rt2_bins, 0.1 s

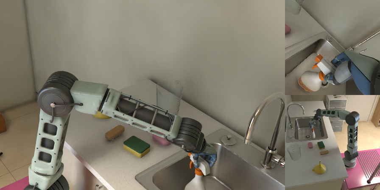R 692 -441 84, 1 -1 -100, 100 -1 1, 22, tips 13 20 105, 19 55 106, 4 55 105, -10 54 102, -23 51 92. Camera -154 -1073 989, 56 64 -52, 77 -64 4

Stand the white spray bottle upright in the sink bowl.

0 128 128 128 128 128 128 165 128 125 128 128 131 128 128 131 128 128 131 128 128 131 128
